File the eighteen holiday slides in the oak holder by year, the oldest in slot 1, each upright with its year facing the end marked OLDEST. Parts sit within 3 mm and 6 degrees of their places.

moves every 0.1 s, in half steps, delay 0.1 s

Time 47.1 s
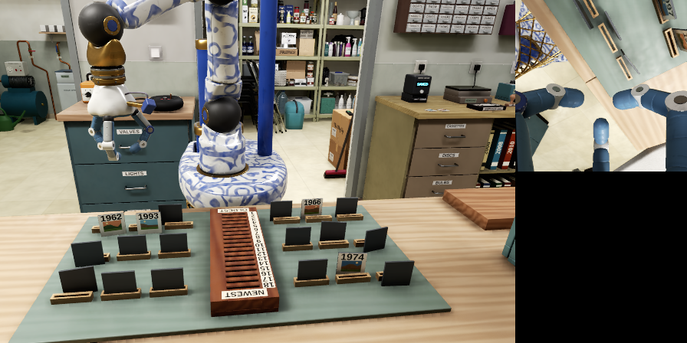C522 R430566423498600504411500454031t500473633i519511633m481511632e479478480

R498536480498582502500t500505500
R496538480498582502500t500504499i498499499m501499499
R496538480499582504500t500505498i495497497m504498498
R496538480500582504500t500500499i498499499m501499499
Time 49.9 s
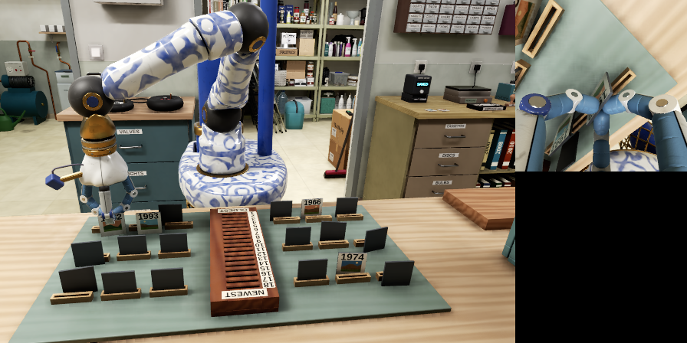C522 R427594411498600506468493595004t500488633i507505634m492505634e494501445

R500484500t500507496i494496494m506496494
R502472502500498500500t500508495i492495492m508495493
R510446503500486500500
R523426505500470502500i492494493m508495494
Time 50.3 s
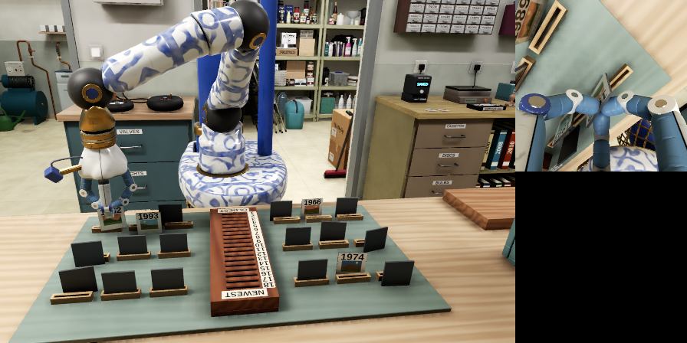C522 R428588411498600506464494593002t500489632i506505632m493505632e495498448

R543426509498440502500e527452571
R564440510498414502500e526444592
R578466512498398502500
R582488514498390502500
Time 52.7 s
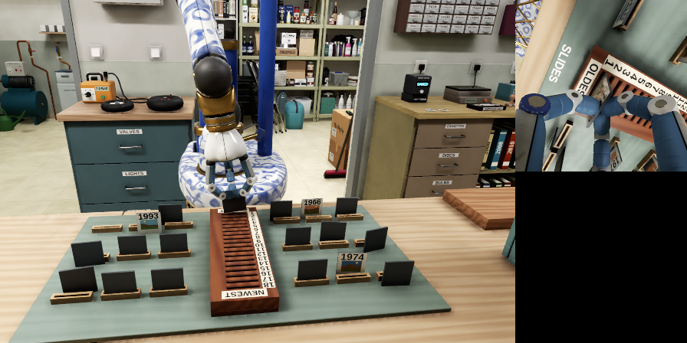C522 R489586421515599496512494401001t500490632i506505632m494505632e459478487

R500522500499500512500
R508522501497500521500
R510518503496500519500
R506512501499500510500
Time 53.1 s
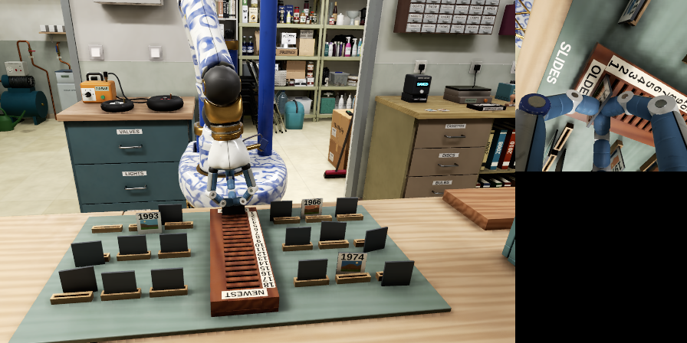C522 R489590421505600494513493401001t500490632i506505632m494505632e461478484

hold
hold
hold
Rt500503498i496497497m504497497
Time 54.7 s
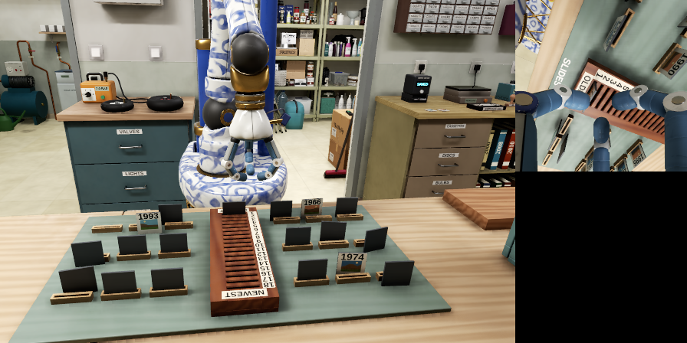C522 R506571424502600494512493401027t500478633i518511633m482511633e487475500

R576474493e506502485
R561486484500502498500
R562490480
R574492463
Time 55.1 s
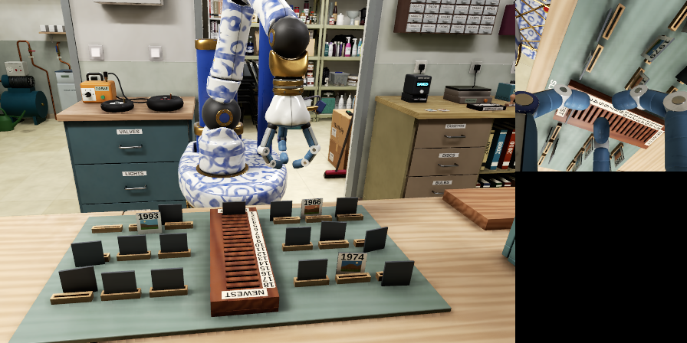C522 R521567422502600494511494401027t500478633i518511633m482511633e495477499

R581496436498502500500
R582502415
R577504404
R569514395498502498500
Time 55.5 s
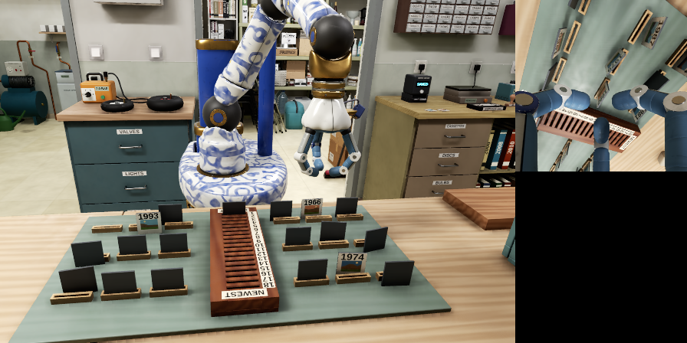C522 R538568406500600494510494401027t500478633i518511633m482511633e518488487

R567530391
R567550393498502500500e558592402
R568562397e546600402
R571566408496502499500e531600409
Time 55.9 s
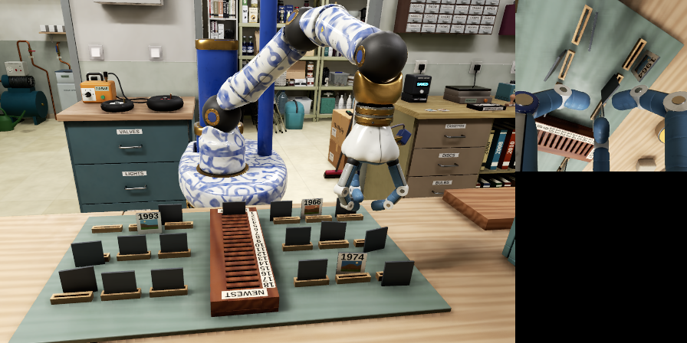C522 R552578385499600495509495401027t500478633i518511633m482511633e530507466

R565560425496502499500
R547542454
R528522478
R511506493
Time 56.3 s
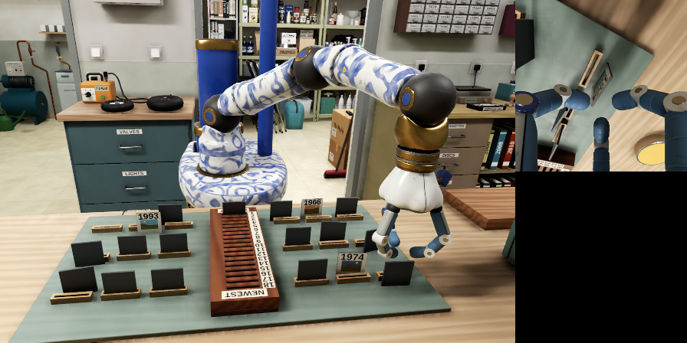C522 R562588374500600495508495400027t500478633i518511633m482511633e532522453

hold
hold
hold
hold
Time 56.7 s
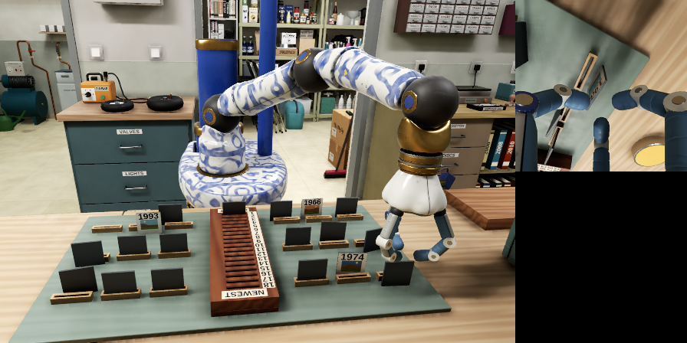C522 R563589374500600494508494401027t500478633i518511633m482511633e532522453

hold
R500498500
R500498498
R500498498
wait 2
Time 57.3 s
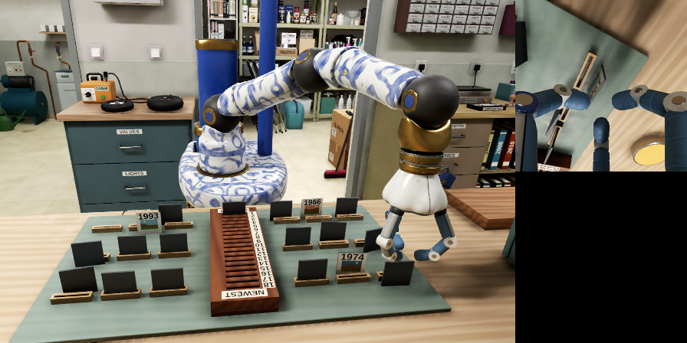C522 R563588373500600494508494401027t500478633i518511633m482511633e532523453

R500504502t500506500i495497500m504497500
R499510504
R499518504500498500500m504497500
R498524502t500504500i495497499m505497500
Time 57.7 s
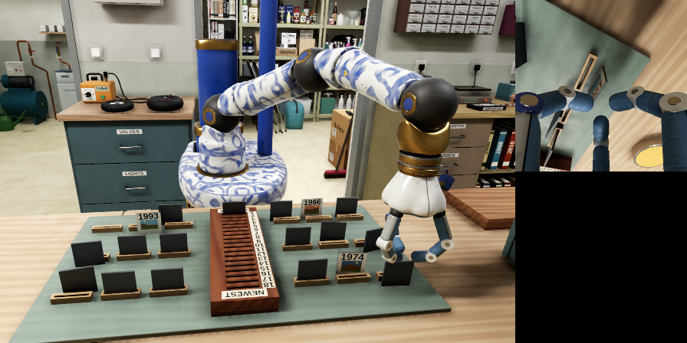C522 R563590374500600493508493401017t500484633i514508633m485509633e533522454

R498524500t500504500i495497499m505498500
R500518500t500504500i495497500m505498500
R500508502t500504500i496497500m505497500
Rt500505500i496497500m504497500
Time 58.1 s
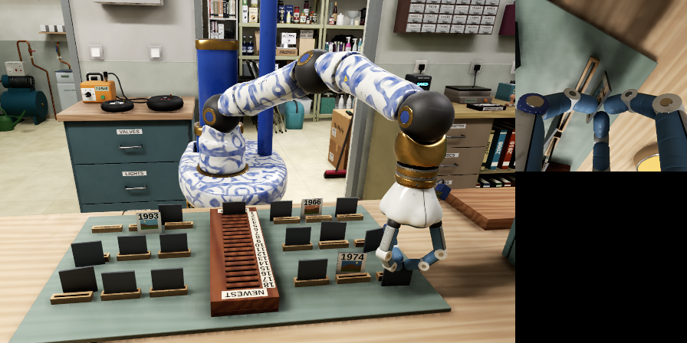C522 R563594374500600494509494401007t500488633i509506633m490506633e533523454

R500500500t500499500i495497500m504497500
Rm500499499
R500498500t500503498i498498497m503498497
R498492500t500507496i496497495m506497495
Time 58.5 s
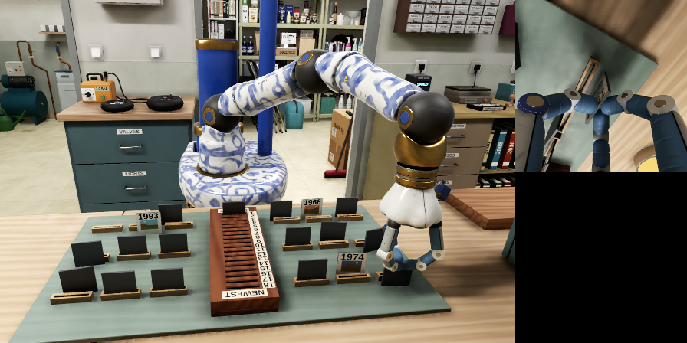C522 R563594374500600494509494401004t500487633i506504634m492504633e533523454

R498484500t500509495i492495492m509495493
R498474500
R498454500
R491432505
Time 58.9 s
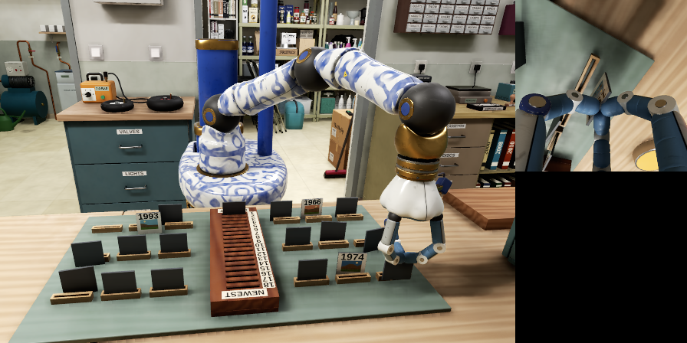C522 R563588374500600493509493401002t500490632i506505632m493505632e532521454

R470422518
R448428533502498498500
R423452548501498496500e482420563
R404476558501498496500e475418572
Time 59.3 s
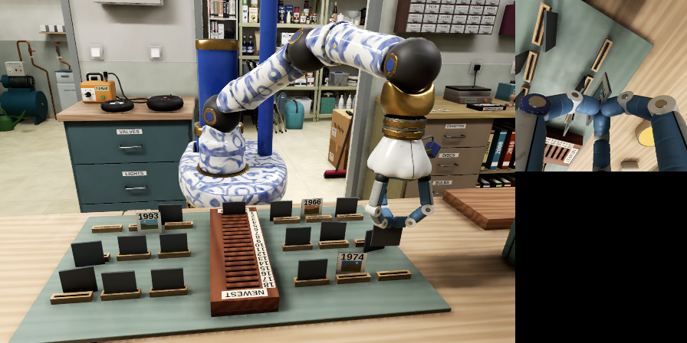C522 R552574380502600493510493401002t500490632i506505632m493505632e528508462

R397492563501498496500e464422569
R393500564
R393502564502498498500
R393502566501498496500
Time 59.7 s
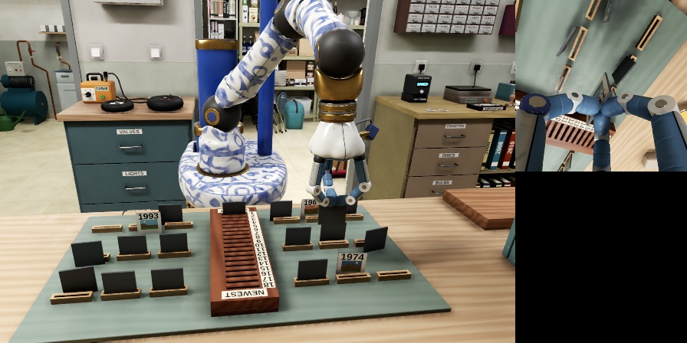C522 R530573393506600493511493401002t500490632i506505632m493505632e518492476

R393502564501498496500
R393504564502498498500e429454545
R395510563502498498500e427460541
R397518563502498498500e422466536
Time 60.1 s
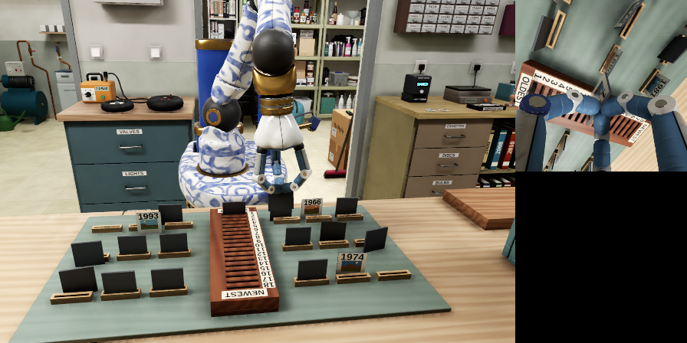C522 R508574406510599493512492401002t500490632i506505632m493505632e502481486

R404532558502500498500e431476525
R417542549502500498500e449486512
R444536533
R470522518
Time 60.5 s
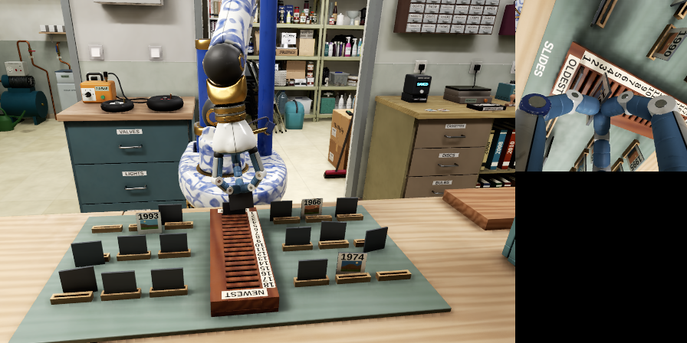C522 R491581416512599494512493401002t500490632i506505632m493505632e490477489

hold
R498502500
R500500500500500500500
hold
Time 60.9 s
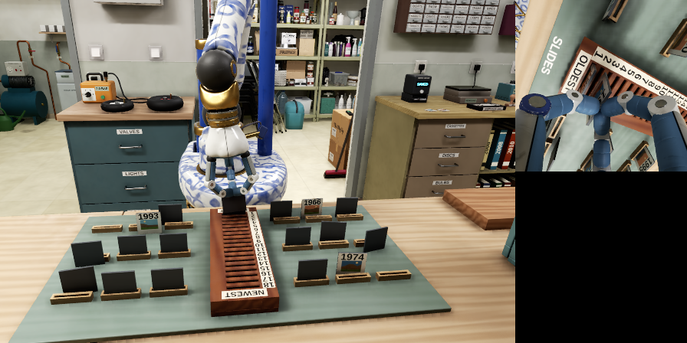C522 R490583417512599494512493401002t500490632i506505632m493505632e490477489

R500500500
R500508500502500498500
R498516502
R494520501
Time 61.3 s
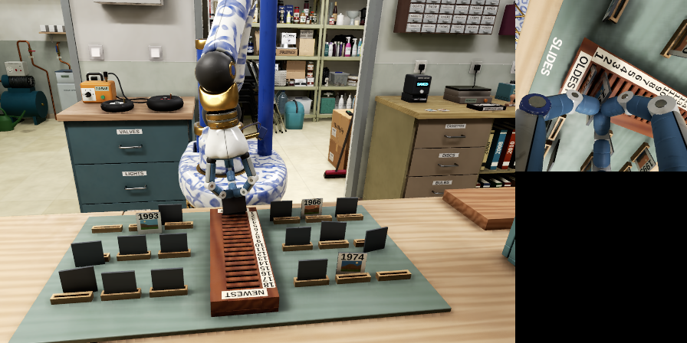C522 R490584417513599495512494401002t500490632i506505632m493505632e491477488

R492520501
R500518500499500506500
R508514501498500514500i493495495m508494494
R510508501498498516500
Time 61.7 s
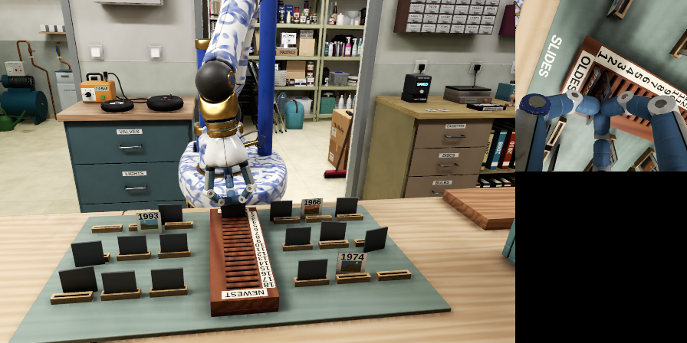C522 R489588417508600494512493401001t500490632i506505632m494505632e494478487

R508504501498498514500
R504502500499500508500
hold
Rt500508495i492494493
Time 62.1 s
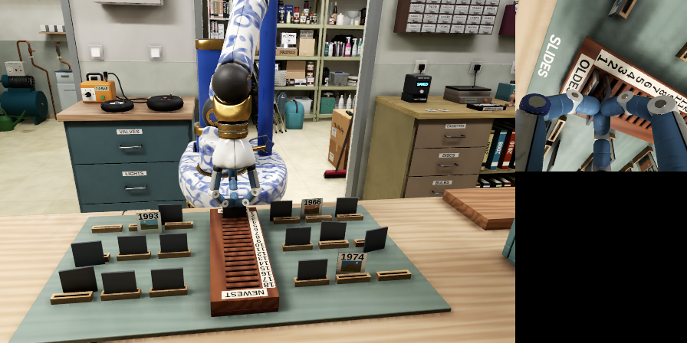C522 R490589417502600494513493401001t500490632i506505632m494505632e497479487

hold
Rt500506496i494496495m506496495
Rt500502499i498498499m502498499
R500498500t500499500i501500500m499500500
R500496500t500498500i501501500m499501500
R500496500t500498500i502501500m498501500
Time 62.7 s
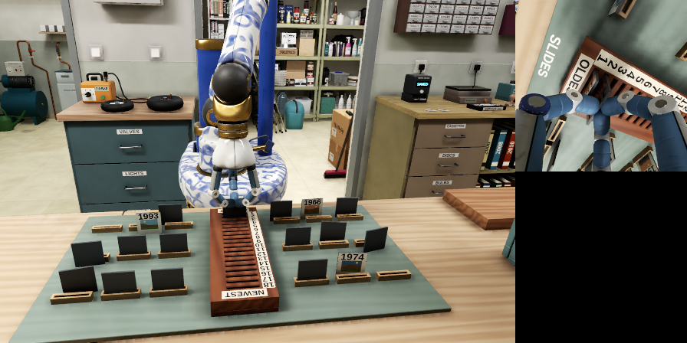C522 R490588417502600494513493401004t500488633i507505633m492505633e497479488

R500496500t500498499i502501499
R500494500t500494500i507504500m494503500
R502490502500492502500t500490500i510505500m490505500
R508488503500480502500t500493500
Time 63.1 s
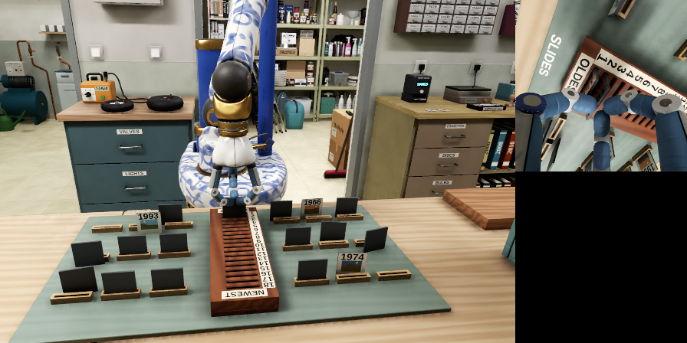C522 R490587417501600494515493401015t500482633i512508633m488508632e496478489

R521488507500454504500
R536490512502426504500i503501500
R544494517503406506500e487496508
R549498518503396506500e493498507
